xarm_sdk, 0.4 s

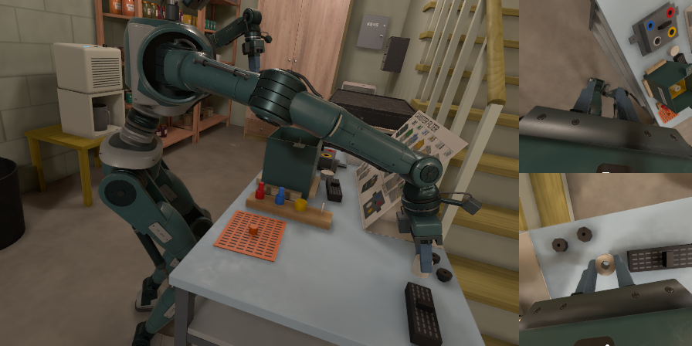R 570 -585 57, 31 -16 -94, -45 -89 0, 31. L 351 299 316, 14 -14 -98, 23 -96 17, 39. Base. Camera 70 -1006 433, 25 89 -39, 97 -21 13
right.set_servo_cartesian([570.4, -585.1, 56.9, 180.0, -20.0, -27.0])
right.set_gripper_position(238)
left.set_servo_cartesian([350.5, 299.5, 316.1, 170.0, -6.0, 14.7])
left.set_gripper_position(303)
base.move(0.0, 0.0, 0.0)

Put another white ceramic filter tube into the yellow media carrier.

right.set_servo_cartesian([559.5, -509.0, 100.8, 179.9, -20.2, -26.0])
right.set_gripper_position(193)
left.set_servo_cartesian([350.5, 299.5, 316.0, 170.0, -6.0, 14.7])
